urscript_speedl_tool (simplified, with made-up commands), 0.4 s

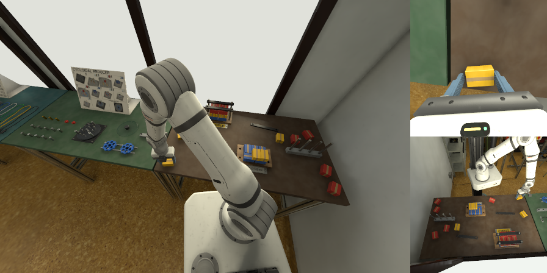R -218 717 367, 0 100 0, 100 0 6, 68. Base. Camera 741, 0 79 61, 100 0 0

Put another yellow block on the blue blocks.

speedl(in_tool([0.000, 0.000, 0.001, 0.00, 0.00, 0.00]), a=5)
rq_move(136)
set_base([0.000, 0.000, 0.000])
